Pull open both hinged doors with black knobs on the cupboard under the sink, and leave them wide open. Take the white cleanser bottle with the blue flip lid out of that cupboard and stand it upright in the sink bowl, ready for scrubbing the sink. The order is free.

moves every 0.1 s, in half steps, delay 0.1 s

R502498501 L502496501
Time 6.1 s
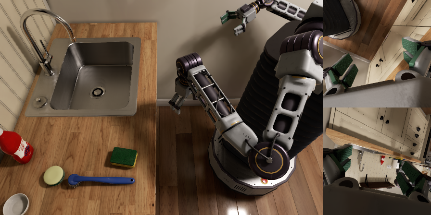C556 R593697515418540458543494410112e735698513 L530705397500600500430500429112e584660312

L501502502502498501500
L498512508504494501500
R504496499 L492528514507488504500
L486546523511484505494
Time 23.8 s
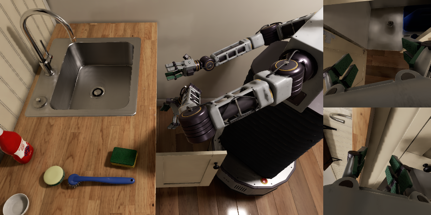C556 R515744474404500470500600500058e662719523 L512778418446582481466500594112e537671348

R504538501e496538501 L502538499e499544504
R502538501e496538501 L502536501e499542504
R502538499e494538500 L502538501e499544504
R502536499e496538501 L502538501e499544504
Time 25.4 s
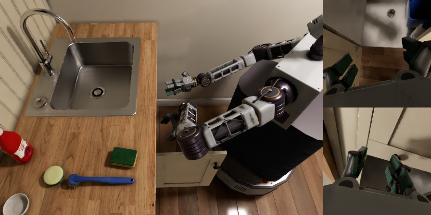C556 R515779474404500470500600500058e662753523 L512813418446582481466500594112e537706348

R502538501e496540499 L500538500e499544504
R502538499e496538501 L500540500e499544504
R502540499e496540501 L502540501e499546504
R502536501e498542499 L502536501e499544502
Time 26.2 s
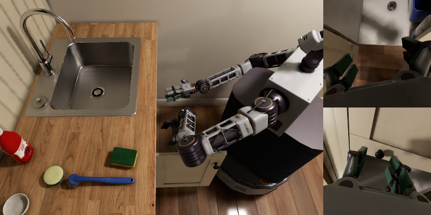C556 R515795475404500470500600500058e662773523 L512830418446582481466500594112e538724347

L500500500
hold
hold
hold
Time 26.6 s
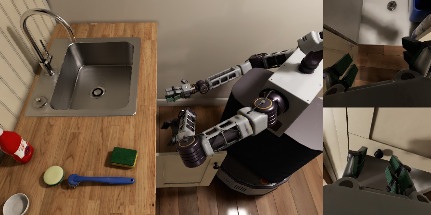C556 R515795474404500470500600500058e662772523 L512830418446582481466500594112e538724347

R488500497
R471502492
R445504488
R430510484501502498500
R428506481
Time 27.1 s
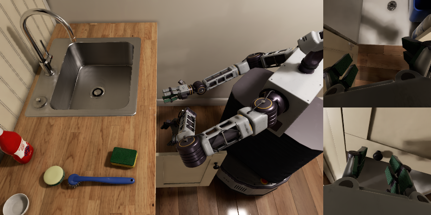C556 R508797473404499470500600500058e654768520 L512830418446582481466500594112e538724347

R443502483
R461498490
R479498494
hold
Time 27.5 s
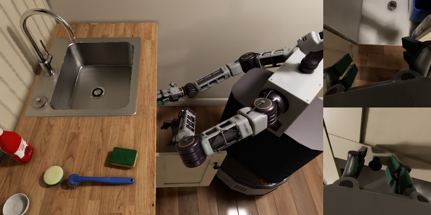C556 R495798470404500471500600500058e639759510 L512830418446582481466500594112e537724347

hold
hold
R502496501500500500460
R502496499500500500460
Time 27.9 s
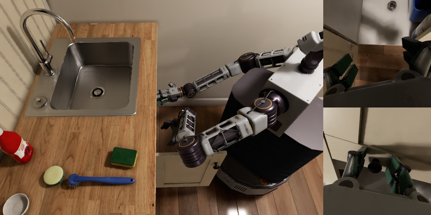C556 R494798470404500471500600500058e639759509 L512830418446582481466500594112e537724347

R502496499502500501460
R502496499500500500461
hold
hold
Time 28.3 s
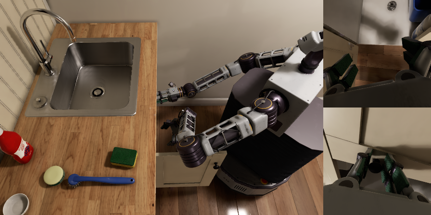C556 R494798470404500471500600500033e639759510 L512830418446582481466500594112e538724347

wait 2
R506500500
R516500502
R534500505
R556500509500502500500
R576500516500504500500
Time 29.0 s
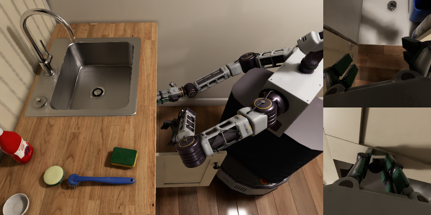C556 R498798470404500471501600500033e646764514 L512830418446582481466500594112e537724347

R589500523500506500500
R599500534499506502500e614570524
R604500544499508502500e616560522
R602498554499510502500e618554508
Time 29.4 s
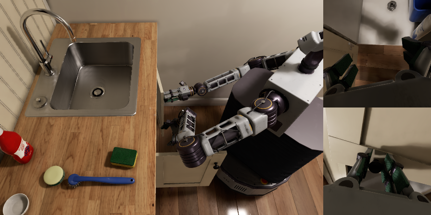C556 R514798473404501473501600500033e663776519 L512830418446582481466500594112e538724347

R598498561500512500500e619548496
R591498570502514501500e602518521
R588498575501516502500e582484559
R581500584499516502500e574472563
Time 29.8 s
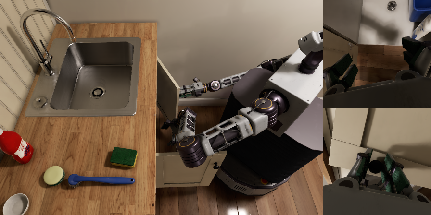C556 R539798484402500479501600500033e692782526 L512830418446582481466500594112e537724347

R576500588500516500500
R571500597502518501500
R566500602502520501500
R559500607500522500500
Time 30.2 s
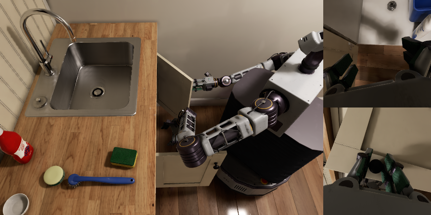C556 R556798500401500487500600500033e710777535 L512830418446582481466500594112e537724347

R551502611500522500500
R542502615502524501500
R537502617502524499500
R528502619501526498500
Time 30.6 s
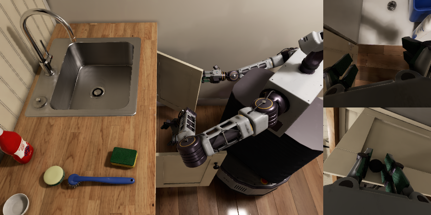C556 R569797520400499500499600500033e722771539 L512830418446582481466500594112e537724347

R522502620501526498500
R515502609501524498500
R508502593501520498500
R502502569500516500500
